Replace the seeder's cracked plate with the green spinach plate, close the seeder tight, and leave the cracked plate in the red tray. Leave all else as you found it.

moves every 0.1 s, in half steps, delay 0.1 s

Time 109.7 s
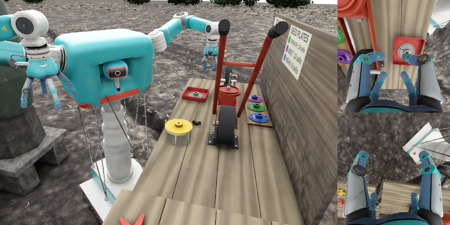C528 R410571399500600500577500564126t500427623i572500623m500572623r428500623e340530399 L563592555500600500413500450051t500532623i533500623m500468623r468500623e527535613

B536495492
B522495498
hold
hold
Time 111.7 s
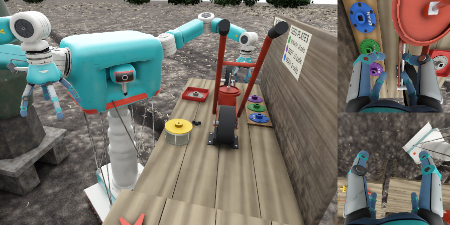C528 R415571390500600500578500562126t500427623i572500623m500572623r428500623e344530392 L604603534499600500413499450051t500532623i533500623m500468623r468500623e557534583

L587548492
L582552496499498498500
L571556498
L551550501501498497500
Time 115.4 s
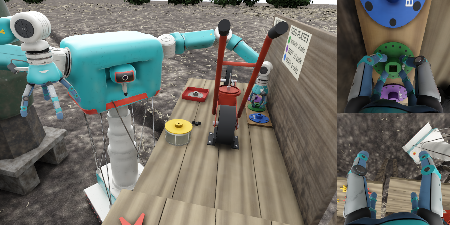C528 R415571390500600500578500562126t500427623i572500623m500572623r428500623e344531392 L627638532500600500415500448034t500525623i527500623m500478624r476500623e571548561

Lt500497500i495500500m500504500r505500500
Lt500500499i499500500m500501499r505500500
Lt500495498i494500498m500508497r505500498
Lt500489496i486500494m500515493r512500494
Lt500484493i479500490m500521489r518500490
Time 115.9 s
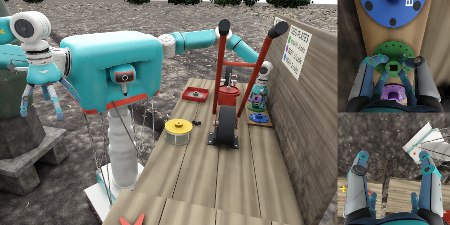C528 R415571390500600500578500562126t500427623i572500623m500572623r428500623e344531392 L627638532500600500415500448029t500522623i524500624m500480624r481500623e571548561

Lt500484493i478500489m500521489r519500490
L500494500r517500491
L500476500t500485493i479500490
L498454501
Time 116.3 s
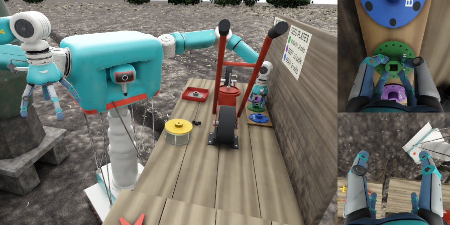C528 R415571390500600500578500562126t500427623i572500623m500572623r428500623e344531392 L627636532500600500415500448027t500522623i523500623m500482623r482500622e570548561

L494440500
L487432498
L475420494m501519491
L462408490498500501500
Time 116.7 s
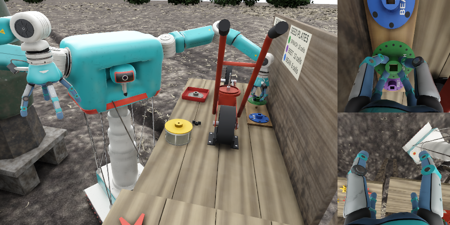C528 R415571390500600500578500562126t500427623i572500623m500572623r428500623e344531392 L624622531500600500415500448027t500522623i523500623m500482623r482500622e567541567

L455402488
L451404488
L448406485
L445408482501500502500i479501490m501519491r516501492
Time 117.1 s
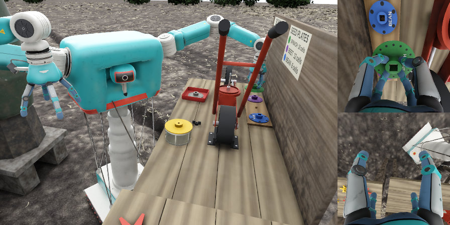C528 R415571390500600500578500562126t500427623i572500623m500572623r428500623e344531392 L614601528501600500415500448027t500522623i523500623m500482623r482500622e561535576

L440410481i479501490m501519491r516501492
L438414480i479501490m502519491r516501492
L433418479i479501490m502519491r516501492
L428424477i479501490m502519491r516501492
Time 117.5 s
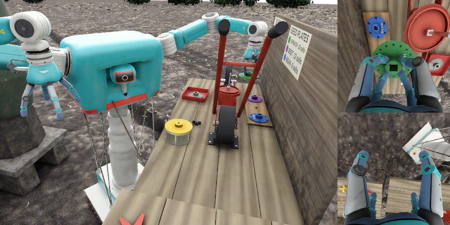C528 R415571390500600500578500562126t500427623i572500623m500572623r428500623e344531392 L601583523500600500415500448027t500522623i523500623m500482623r482500622e557532581

L421432475i479501490m502519491r516501492
L418446472i479502490m502519491r516502492
L422472473i479502490m502519491r516502492
L432496477i479502490m502519491r516502492
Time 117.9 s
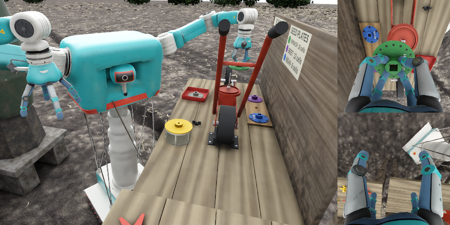C528 R415571390500600500578500562126t500427623i572500623m500572623r428500623e344531392 L584572517501600500415500448027t500522623i523500623m500482623r482500622e555531583

L456516484i479502490m502519491r516502492
L478526491i478502490m503519491r516502492
L492518496i478502490m503519491r516502492
Li478502489m503519490r516502492
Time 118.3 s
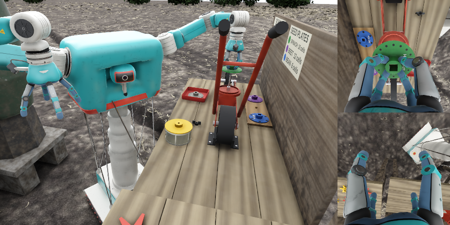C528 R415571390500600500578500562126t500427623i572500623m500572623r428500623e344531392 L577577515500600500415500448027t500522623i523500623m500482623r482500622e555531583

L499498503i478502489m503519490r516502492
Li478502489m503519490r516502492
Li478502489m503518490r516502492
Li478502489m503518491r516502492
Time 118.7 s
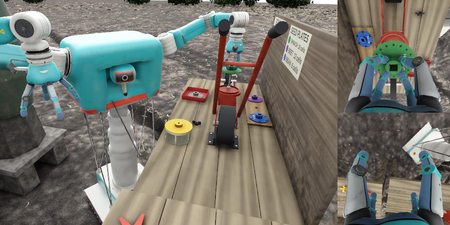C528 R415571390500600500578500562126t500427623i572500623m500572623r428500623e344531392 L577577515500600500415500448027t500522623i523500623m500482623r482500622e555531584

Li478502489m503518491r516502492
Li478502489m503518491r516502493
L500498500i478502489m503518491r515503493
L501502502i478503489m503518491r515503493
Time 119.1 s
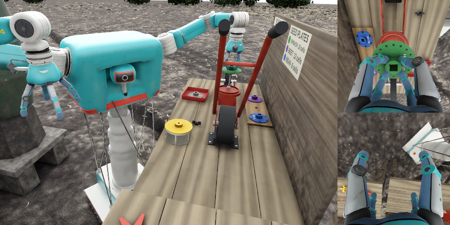C528 R415571390500600500578500562126t500427623i572500623m500572623r428500623e344531392 L577577515500600500415500448027t500522623i523500623m500482623r482500623e555531584

L503508501i478503489m503518491r515503492
L501520502i478503488m503518491r515503492
L501534502i478503488m503518491r515503492
L501552502i478503489m503518491r515503492
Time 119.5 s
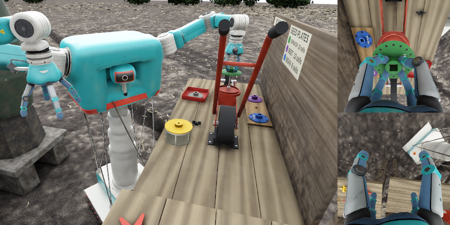C528 R415571390500600500578500562126t500427623i572500623m500572623r428500623e344531392 L578582515500600500415500448027t500522623i523500623m500482623r482500622e555532584

L500564500t501484493i479503490m503518492r515503493
L500564500i479503490m503517492r515503493
L498558501i479503490m504518492r515503493
L498542501i479503489m504518491r515503492
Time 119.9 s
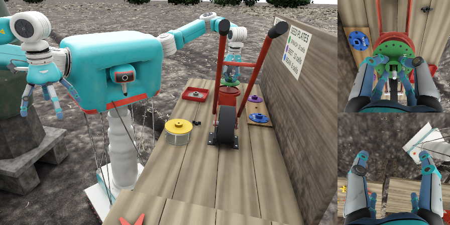C528 R415571390500600500578500562126t500427623i572500623m500572623r428500623e344531392 L578596515500600500415500448027t500522623i523500623m500481623r482500623e556533584

L500528500i479503489m504518491r515503492
L500518500i479503489m504518491r515503492
L501518502i478503489m504517491r515503493
L501518502i479503489m504517491r515503493
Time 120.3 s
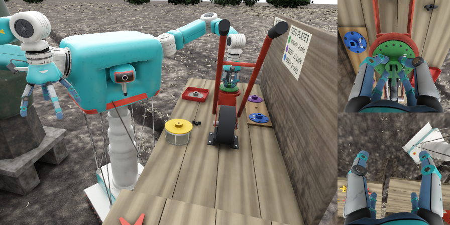C528 R415571390500600500578500562126t500427623i572500623m500572623r428500623e344531392 L577601515500600500415499448027t500522623i523500623m500482623r482500622e556533583

L501514502t501484492i478503489m504517491r515503493
L500506500i478503489m504517492r515503493
Lt501484492i479503489m504517492r515503493
Li479503490m504517492r515503493
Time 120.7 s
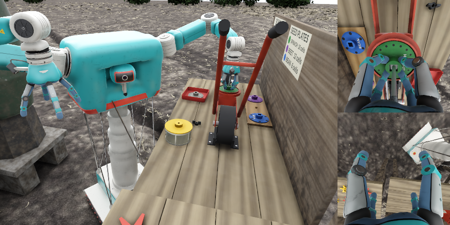C528 R415571390500600500578500562126t500427623i572500623m500572623r428500623e344531392 L577603515500600499415500448027t500522623i523500623m500482623r482500622e557533583

Li479503490m504517492r514503493
Lt500488495i484503493m503513494r511503495
L500498500t500496498i494501498m501505498r504501498
L500494500t500501500i501500500m500499500r499500500
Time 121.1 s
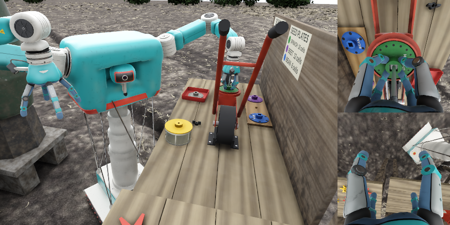C528 R415571390500600500578500562126t500427623i572500623m500572623r428500623e344531392 L577603515500600499415500448028t500522623i523500623m500481623r481500623e557533583

Lt500502500i502500500m500498500r498500500
Lt500503500i503500500m500497500r497500500
Lt500503500i504500500m500496500r496500500
L500494500t500512500i511500500m500486500r487500501
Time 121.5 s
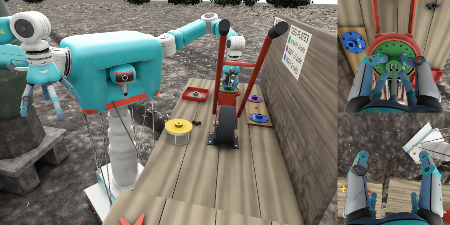C528 R415571390500600500578500562126t500427623i572500623m500572623r428500623e344531392 L578603515500600499415500448034t500526623i526500623m500478623r478500623e557533583

L500476500t500518500i519500500m500479500r479500501
L498454501t500524500i525500500m500473500r473500500
L499434503t500526500i528500500m500471500r471500500
L499424503t500527499i528500499m500471499r471500499
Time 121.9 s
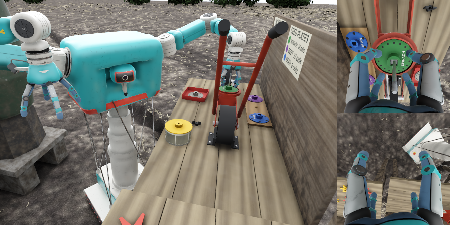C528 R415571390500600500578500562126t500427623i572500623m500572623r428500623e344531392 L578594515500600499415500448086t500551624i550500624m500452624r452500624e556533584

L498420501t500522499i522500499m500475499r475500499
L496422499
L482436492
L465454480
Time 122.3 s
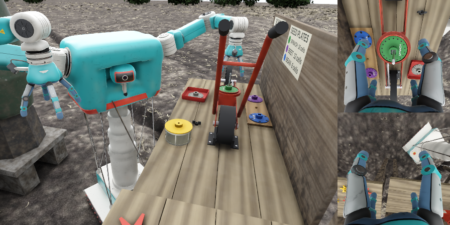C528 R415571390500600500578500562126t500427623i572500623m500572623r428500623e344531392 L576579514500600499415500448126t500573623i572500623m500427623r428500623e555531584

L442474463
L423492451
L414506444
L413516442e527488444
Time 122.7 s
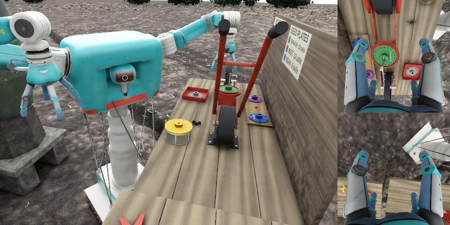C528 R415571390500600500578500562126t500427623i572500623m500572623r428500623e344531392 L561577504500600500415500448126t500573623i573500623m500427623r427500623e559530577

L417524440501500502500e528486435
L419528440
L421534439
L423538438500500500500
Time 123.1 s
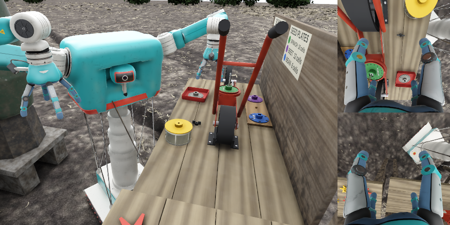C528 R415571390500600500578500562126t500427623i572500623m500572623r428500623e344531392 L544583491500600500415500448126t500573623i573500623m500427623r427500623e566528560

L425540440
L429542438e512498392
L431548438e506506387
L435550436e499516386
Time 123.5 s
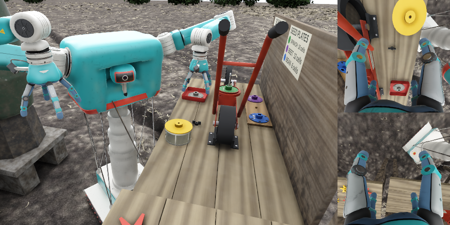C528 R415571390500600500578500562126t500427623i572500623m500572623r428500623e344531392 L528593478500600500415500448126t500573623i573500623m500427623r427500623e569528537

L437556437500498500500
L442558440
L449564442
L457564445
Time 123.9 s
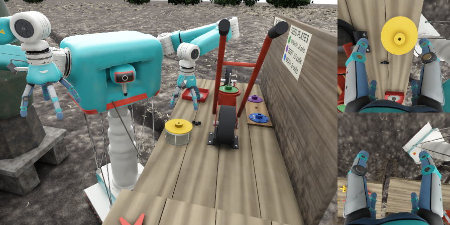C528 R415571390500600500578500562126t500427623i572500623m500572623r428500623e344531392 L516606464500600501415500447126t500573623i573500623m500427623r427500623e566535513

L469556462
L481546477
L492538490
L497530499
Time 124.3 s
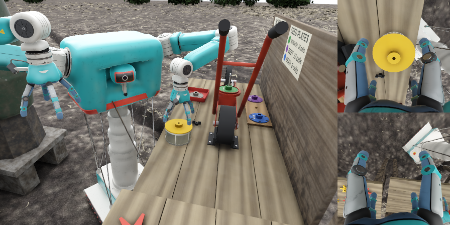C528 R415571390500600500578500562126t500427623i572500623m500572623r428500623e344531392 L511617458500600501415500447126t500573623i573500623m500427623r427500623e564542503

L501518502
hold
hold
hold
hold
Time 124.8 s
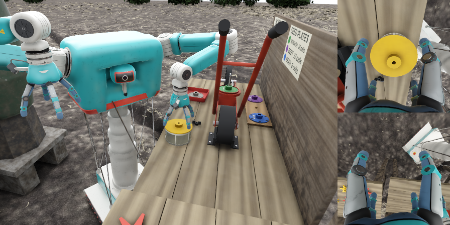C528 R415571390500600500578500562126t500427623i572500623m500572623r428500623e344531392 L511620458500600500415500447126t500573623i573500623m500427623r427500623e564544503

L499518503
L499540504e497522491
L499546503e499524492
L498540501
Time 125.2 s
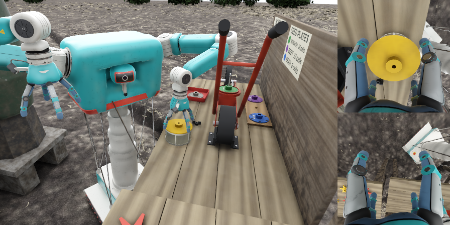C528 R415571390500600500578500562126t500427623i572500623m500572623r428500623e344530392 L511627459499600500415500447126t500573623i573500623m500427623r427500623e564548501

L499534503
L501528502
L500514500
hold
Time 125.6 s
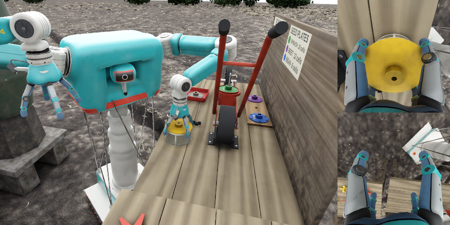C528 R415571390500600500578500562126t500427623i572500623m500572623r428500623e344530392 L511633459499600500415500447126t500573623i573500623m500427623r427500623e564552501

L499498503499500498500
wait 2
Lt500495500i495500500m500505500r505500500
hold
Lt500495500i495500500m500505500r505500500
Lt500496500i502500500m500499500r499500500
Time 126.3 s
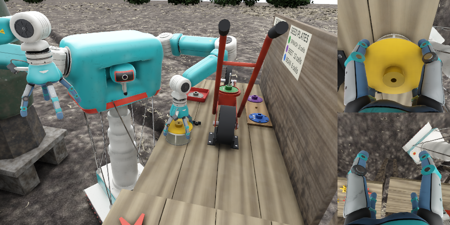C528 R415571390500600500578500562126t500427623i572500623m500572623r428500623e344530392 L511633459500600500415500447123t500567623i570500623m500430623r431500623e563552500

Lt500499501i498500501m500502501r502500501
Lt500495502i488500503m500511503r511500503
Lt500489503i478500504m500523504r521500504
Lt500484503i475500503m500526503r524500503
L500494500i477500503m500522503
L500476500
L501454502r519500503
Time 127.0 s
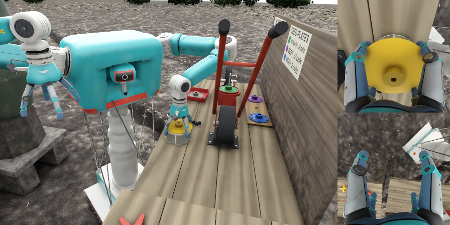C528 R415571390500600500578500562126t500427623i572500623m500572623r428500623e344530392 L511633459500600500415500447116t500566624i565500624m500437624r437500624e564551501

L506436511
L516426522
L530420536
L540414547e523442583
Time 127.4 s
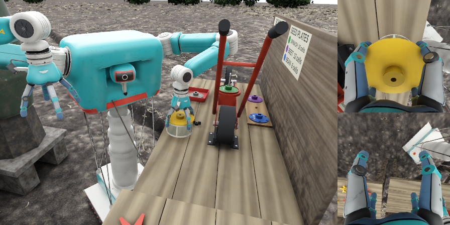C528 R415571390500600500578500562126t500427623i572500623m500572623r428500623e344530392 L514619462500600500415500447116t500566624i565500624m500437624r437500624e566541509

L547414553e519444595
L552414556i478501503r519501503e514450603
L554416557501500502500i478501503m501520503r519501503e507460608
L554420557i478502503m501520503r519502503e501468610
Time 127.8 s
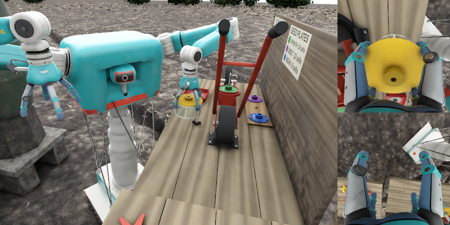C528 R415571390500600500578500562126t500427623i572500623m500572623r428500623e344531392 L525601473500600500415500447116t500566624i565500624m500437624r436500624e569530531

L557424558i478502503m501520503r519502503e492472607
L561424559i478502503m501520503r519502503
L561428559i478502503m501520503r519502503
L564430560500502500500i478502503m501520503r519502503
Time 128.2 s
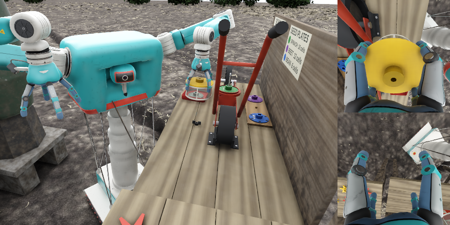C528 R415571390500600500578500562126t500427623i572500623m500572623r428500623e344531392 L538585486500600500415500447116t500566624i565500624m500437624r436500624e567526554

L566434559i478502503m501520503r519502503
L570438560i478503503m501520503r519503503
L575442560i478503503m501520503r519503503
L579448561i478503503m501520503r519503503
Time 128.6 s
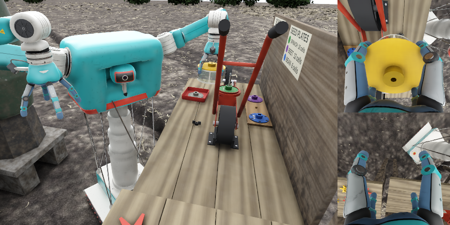C528 R415571390500600500578500562126t500427623i572500623m500572623r428500623e344531392 L553572498500600500415500448116t500566624i565500624m500437624r436500624e561527572

L582458562i478503503m501520503r519503503
L582472558i478503503m501520503r519503503
L577494549499500498500i478503503m501520503r519503503
L563516535i478503503m501520503r519504503
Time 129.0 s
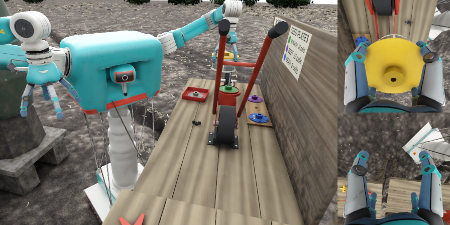C528 R415571390500600500578500562126t500427623i572500623m500572623r428500623e344531392 L570565511500600500415500448116t500566624i565500624m500437624r436500624e557529581

L536540519i478504503m502520503r519504503
L515556507i478504503m502520503r519504503
L503562501i478504503m502520503r519504503
L500562500i478504503m502519503r519504503
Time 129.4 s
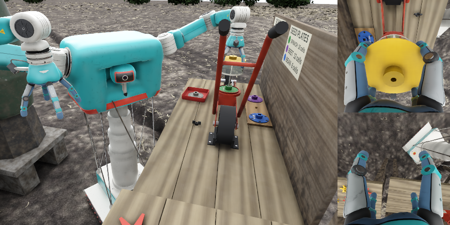C528 R415571390500600500578500562126t500427623i572500623m500572623r428500623e344531392 L577575515500600500415500448116t500566624i565500624m500437624r436500624e555531583

L498552501i478504503m502519503r519504503
L498538501i478504503m502519503r519504503
L498518501i478504503m502519503r519504503
Li478504503m502519503r519504503
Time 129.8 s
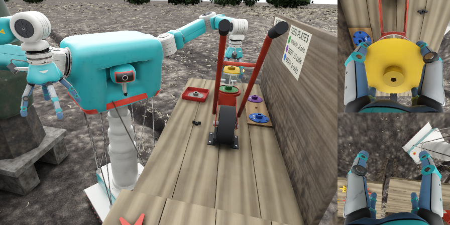C528 R415571390500600500578500562126t500427623i572500623m500572623r428500623e344531392 L577586515500600500415500448116t500566624i565500624m500437624r436500624e555532584

Li478504503m502519503r519504503
Li478504503m502519503r519505503
Li478505503m502519503r519505503
L499498498i478505503m502519503r519505503
L499500498i477505503m502519503r519505503
L499504498i477505503m502519503r519505503
L500506500i477505503m502518503r518505503
